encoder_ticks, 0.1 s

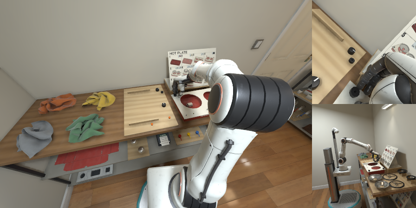R joints 17 9 105 22 44 -67, 648 -80 93, 1 0 -100, 95 30 1, 26, tips 22 44 177, 34 91 178, 9 90 178, -14 57 94, -30 55 85. Torso joints 432. Base. Head -5 45. Camera 23 148 622, 70 -6 -71, -9 -100 0
2238,2150,3245,2295,2554,1283,26,22,44,177,34,91,178,9,90,178,-14,57,94,-30,55,85,432,0,0,2048,1991,2561

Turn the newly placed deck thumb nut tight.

2207,2148,3248,2278,2533,1330,25,22,43,177,34,90,178,9,89,178,-15,58,93,-30,55,85,432,0,0,2048,1991,2559
